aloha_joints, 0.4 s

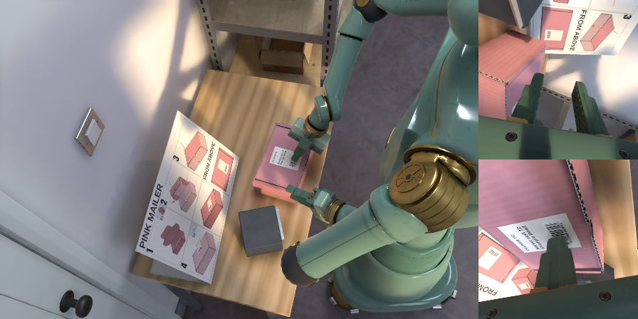R joints 68 10 -124 86 41 -37 35, 387 37 851, 27 41 -87, -96 5 -28, 0. L joints 43 34 -127 101 -15 -111 78, 335 164 894, 96 -11 -26, 26 4 96, 34. Torso joints 477. Base. Camera 87 633 2153, 31 -35 -88, -88 -47 -12
[0.750, 0.585, -2.217, 1.766, -0.259, -1.944, 1.369, 0.31, 1.191, 0.172, -2.171, 1.493, 0.713, -0.653, 0.617, 0.00, 0.477, 0.000, 0.000, 0.000]

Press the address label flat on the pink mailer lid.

[0.806, 0.694, -2.202, 1.927, -0.284, -1.921, 1.289, 0.69, 1.296, 0.321, -2.147, 1.790, 0.739, -0.800, 0.687, 0.36, 0.477, 0.000, 0.000, 0.000]
